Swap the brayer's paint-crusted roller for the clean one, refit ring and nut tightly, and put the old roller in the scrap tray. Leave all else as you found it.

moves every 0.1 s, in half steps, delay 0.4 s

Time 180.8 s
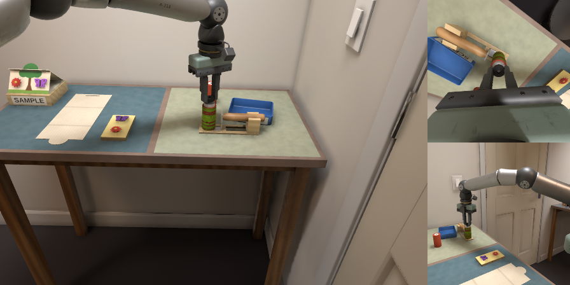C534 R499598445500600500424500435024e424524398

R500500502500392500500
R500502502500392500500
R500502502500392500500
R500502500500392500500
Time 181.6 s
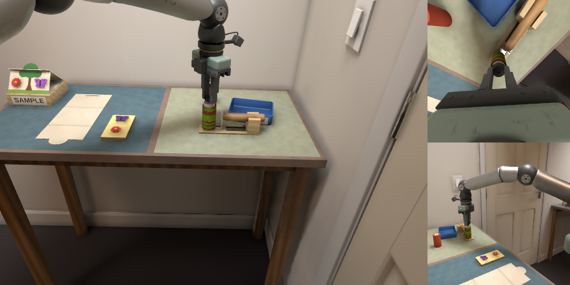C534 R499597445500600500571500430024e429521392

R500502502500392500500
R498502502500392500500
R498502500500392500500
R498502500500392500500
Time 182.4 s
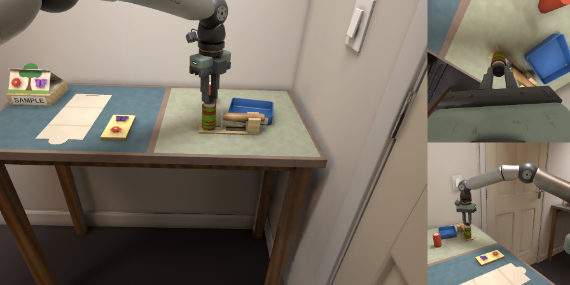C534 R499597445501600500563500577024e433519387

R500502500500472500500
hold
R500502500500500500500
hold
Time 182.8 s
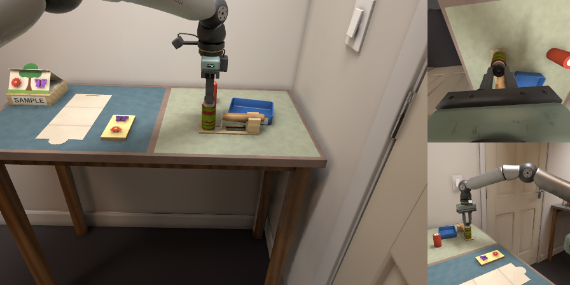C534 R499597445500600500486500599024e436519383

R500502500500500500511
hold
hold
hold
R500498500500518500500
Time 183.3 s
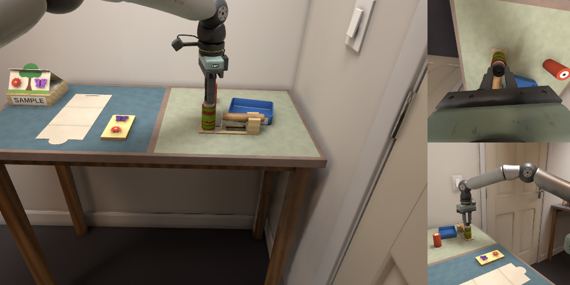C534 R499597445500600500479500598034e437519383

R500498500500552500500
R500500500500580500500
R500500500500598500500
R500500500500606500500
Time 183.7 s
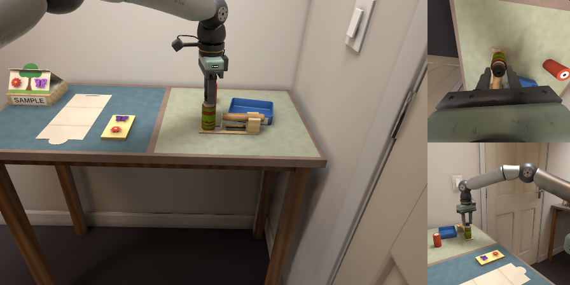C534 R499598445500600500481500598035e437519383

R500500500500606500500
R500500500500606500500
R500500500500608500500e483504519
R500500500500608500500
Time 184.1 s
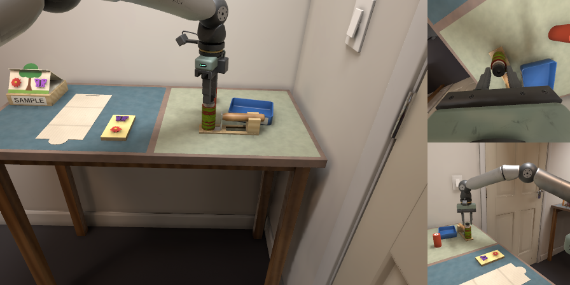C534 R499597445500600500544500590035e435519385

R500500500500608500500
R500500500500608500500
R498500500500608500500
R500500500500608500500
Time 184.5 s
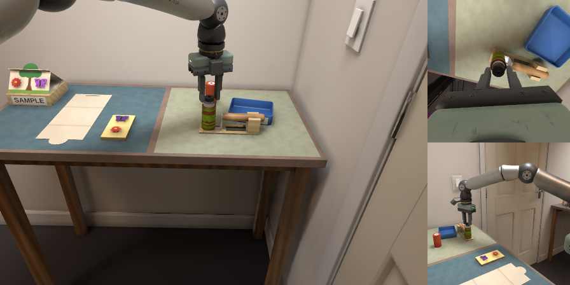C534 R499597445500600500596500529035e432519388

R500500500500608500500
R500500500500606500500
R500500500500606500500
R502502500500608500500
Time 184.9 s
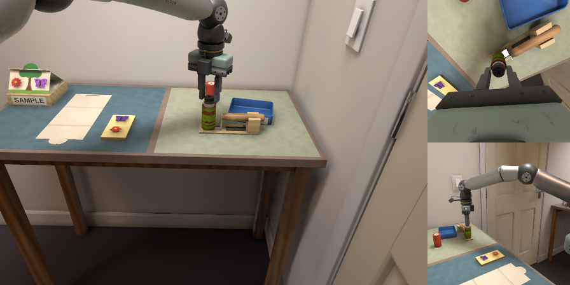C534 R499597445500600500586500449035e429520391

R500502500500608500500
R500500500500608500500
R500500500500608500500
R500500500500608500500e486510515
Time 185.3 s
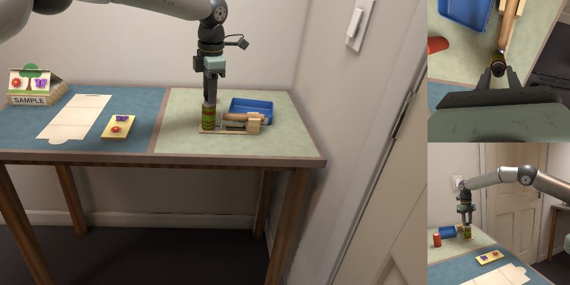C534 R500597445500600500521500402035e427522394

R500500500500606500500
R500500500500606500500
R500500500500608500500
R500500500500602498500
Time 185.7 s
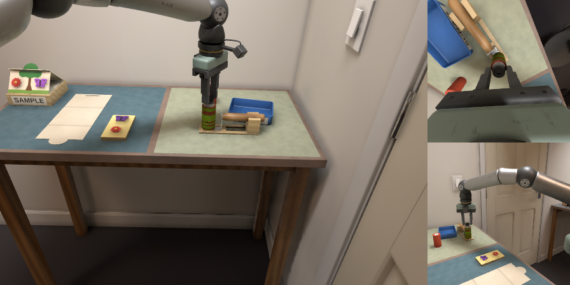C534 R499598445500600500442500419035e425524396

R500500500500590498500
R500500500500564500500
R500500500500530500500
hold
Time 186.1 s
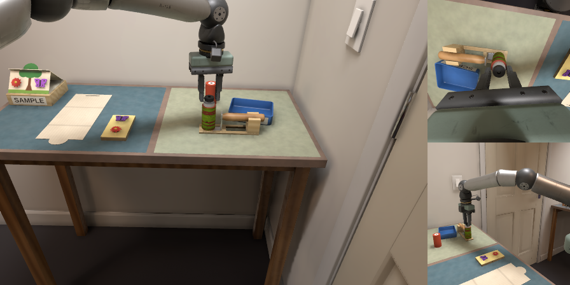C534 R499598445500600500401500487035e423526399

hold
hold
hold
R500500500500500500465
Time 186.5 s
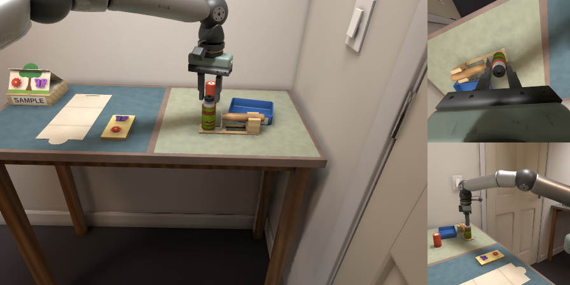C534 R499598445500600500403500526035e422527400

hold
hold
hold
R500500500500494500500
R500500500500466500500
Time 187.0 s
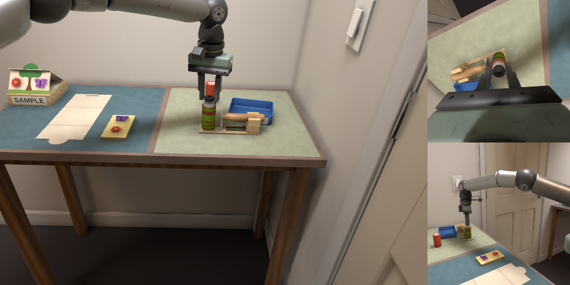C534 R499598445500600500403500526026e422527400

R500500500500432500500
R500500500500410500500
R500500500500398500500e505494493
R500500500500394500500
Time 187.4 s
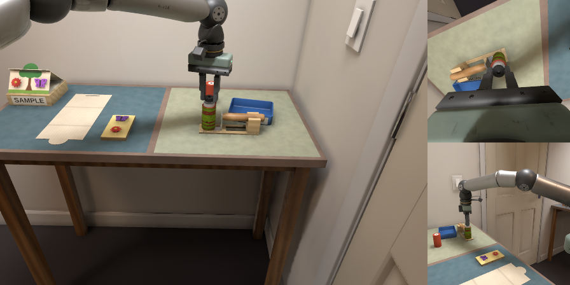C534 R499598445500600500402500520025e422527400

R500500500500392500500
R500500500500392502500
R500500500500392500500
R500500500500392500500
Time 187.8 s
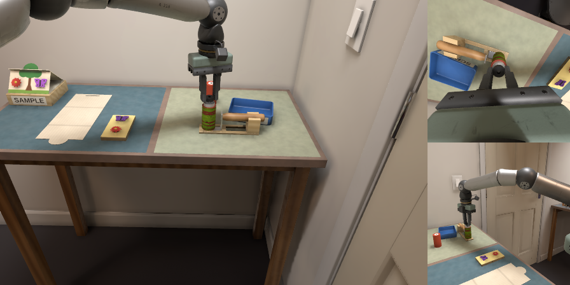C534 R499597445501600500418500443025e423525398

R500500500500392500500
R500500500500392500500
R500500500500392500500e509496494
R500500500500392500500
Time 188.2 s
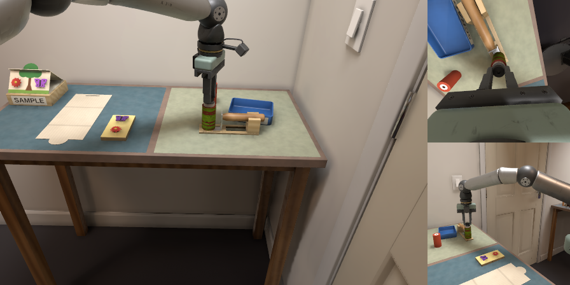C534 R499597445500600500476500403025e425523396

R500500500500392500500
R500500500500392500500
R500500500500394500500
R500500500500392500500
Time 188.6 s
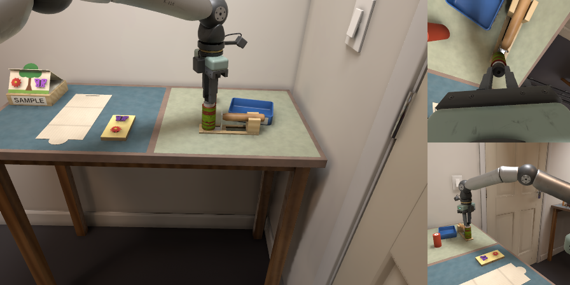C534 R499597445500600500556500417025e427521393

R500500500500392500500
R500500500500394500500
R500500500500392500500
R500500500500392500500
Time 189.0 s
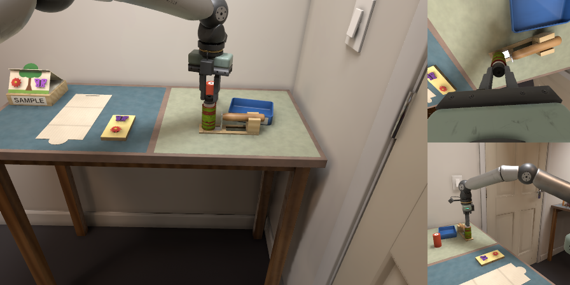C534 R499597445500600500599500485025e430520391

R500500500500392500500
R500500500500392500500
R500500500500394500500
R500500500500404500500
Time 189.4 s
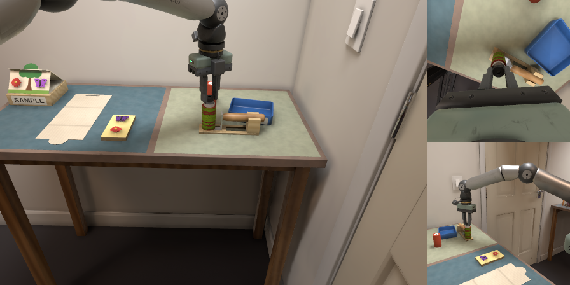C534 R499597445500600500578500563025e433519387

R500500500500420500500
R500500500500454500500
R500500500500484500500
hold
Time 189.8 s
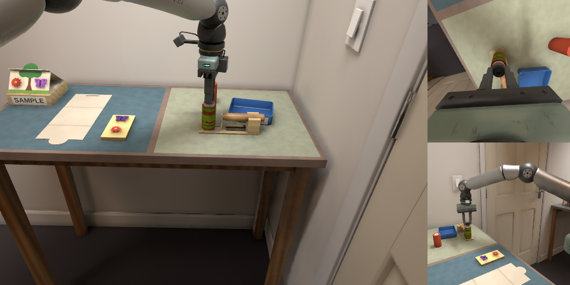C534 R499597445500600500508500600025e435519385

hold
R500500500500500500510
hold
hold
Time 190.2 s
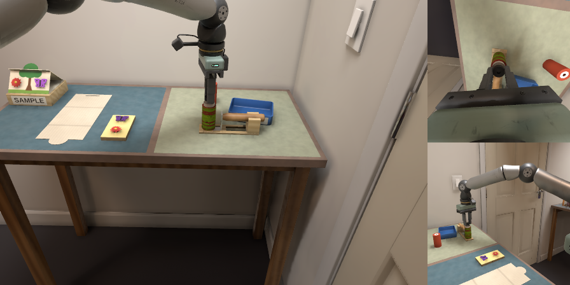C534 R499597445500600500479500598025e437519383

hold
R500500500500506500500e493498505
R500500500500534500500
R500500502500568500500
R502500500500590500500
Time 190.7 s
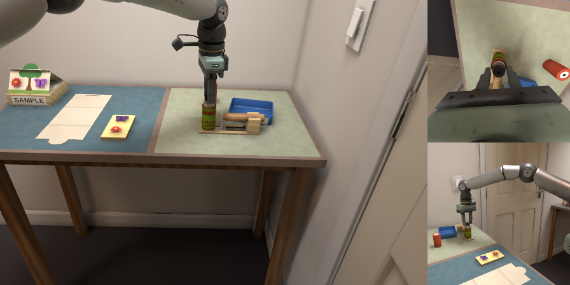C534 R499597445500600500479500598035e437519383

R500500500500602500500
R498500500500606500500
R500500500500608500500
R500500500500608500500
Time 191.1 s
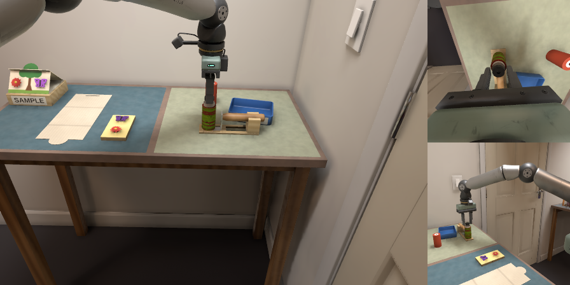C534 R499597445500600500506500600035e435519385

R500500500500608500500
R500500500500608500500
R500500500500608500500
R500500500500606500500
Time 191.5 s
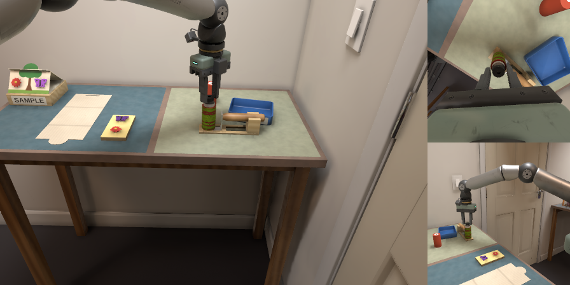C534 R499597445500600500576500565035e433519387

R500500500500606500500
R500500500500608500500
R500500500500608500500
R500500500500608502500e487512517
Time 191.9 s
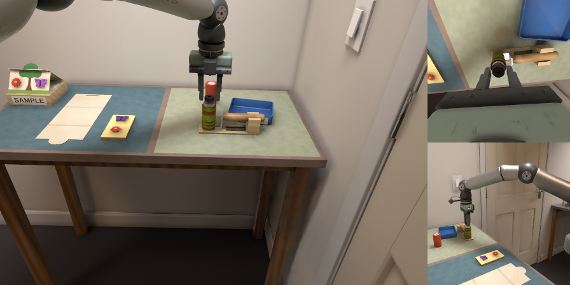C534 R499597445500600500599500488035e430519390

R500502500500608502500
R500502500500608500500
R500498500500608500500
R500500500500606500500
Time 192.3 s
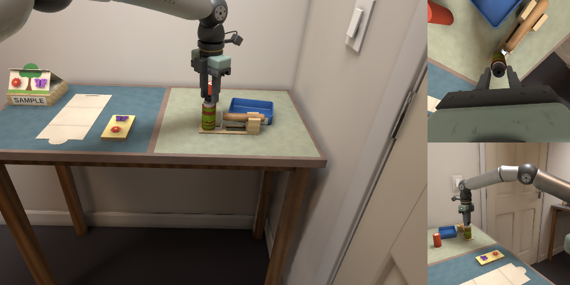C534 R499597445501600500558500419035e428521393

R500502500500608500500
R500500500500608500500
R500498500500608500500
R500500500500606500500
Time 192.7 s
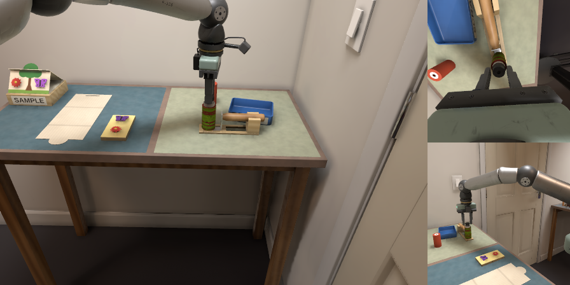C534 R499597445500600500479500402035e425523396

R500502500500606500500
R500500500500596500500
R500500500500580500500
R500500500500548500500
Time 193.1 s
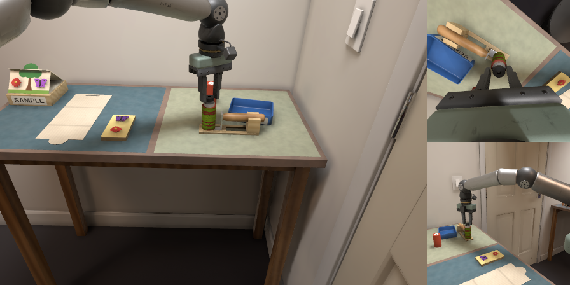C534 R499597445500600500409500458035e423525398

hold
hold
hold
R500500500500500500464
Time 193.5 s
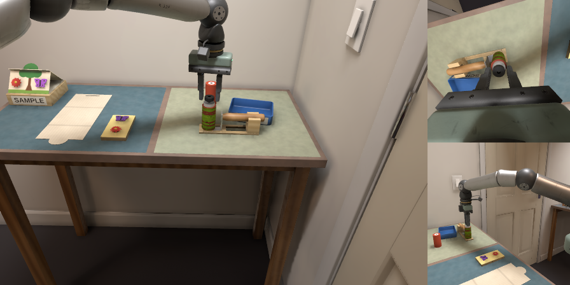C534 R499597445500600500402500519035e422526400

hold
hold
hold
R500500500500480500500
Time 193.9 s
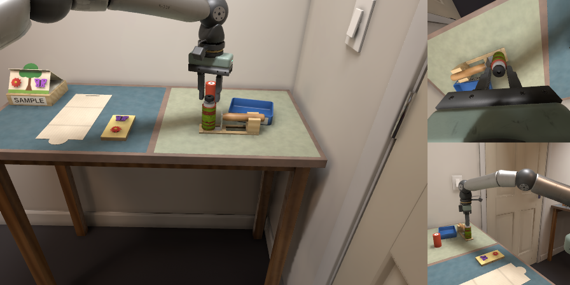C534 R499597445500600500403500526035e422526400

R500500500500448500500e500500500
R500500500500420500500
R500500500500402500500
R500500500500394500500
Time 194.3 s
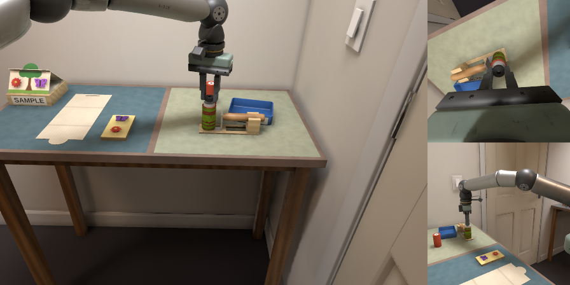C534 R499597445500600500403500524025e422526400

R500500500500394500500
R500500500500394500500
R500500500500392500500
R500500500500392500500
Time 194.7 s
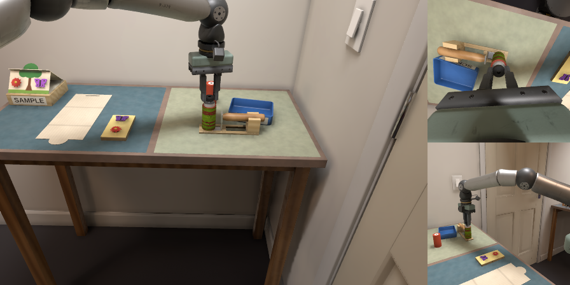C534 R499597445500600500413500452025e423525398

R500500500500392500500
R500500500500392500500
R500500500500392500500e507496493
R500500500500392500500
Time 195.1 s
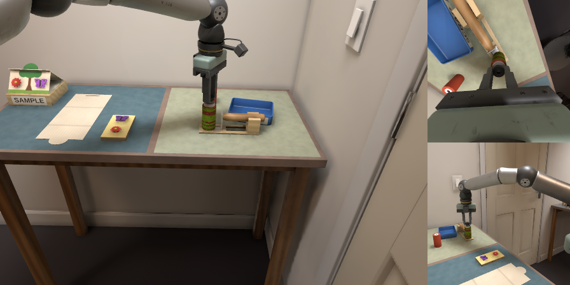C534 R499597445500600500466500406025e425523396

R500500502500392500500
R500500502500392500500
R500500500500392500500
R500500500500394500500
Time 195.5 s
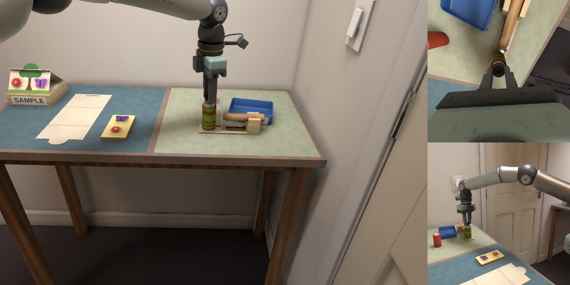C534 R499597445500600500547500412025e427521394

R500500500500394500500
R500500500500392500500
R500500500500392500500
R500500500500392500500
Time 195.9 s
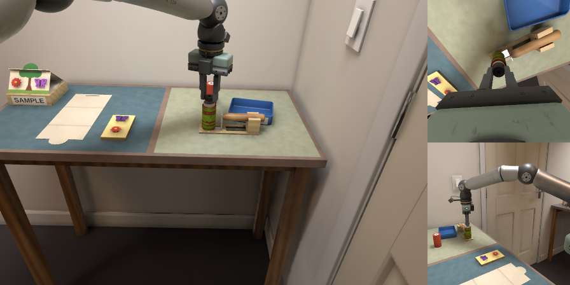C534 R499597445500600500597500475025e429520391

R500500500500392500500
R500500500500392500500
R500500500500392500500e507500493
R500500500500398500500
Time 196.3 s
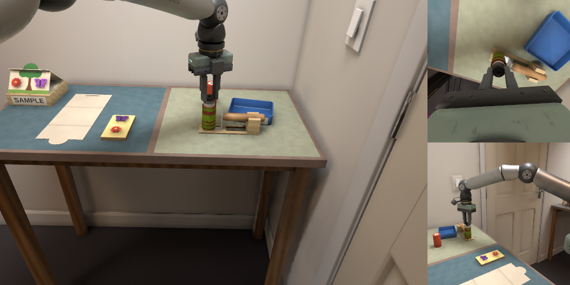C534 R499597445500600500578500563025e433519387

R498500500500410500500
R500498500500436500500
R500494500500470500500
R500494500
